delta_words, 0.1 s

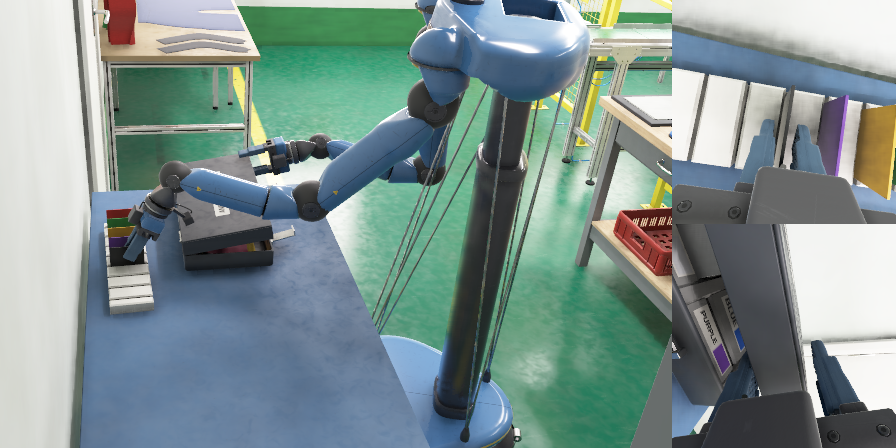R -182 1001 2048, -95 22 -22, -21 -98 -5, 52. L -410 1042 1608, -48 87 -14, -28 0 96, 20. Base. Camera 1102, 4 50 87, 100 -8 0

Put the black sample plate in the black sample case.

R near 1 tipaway 0 close 1 L left 1 down 2 near 1 tipaway 0 B500500500
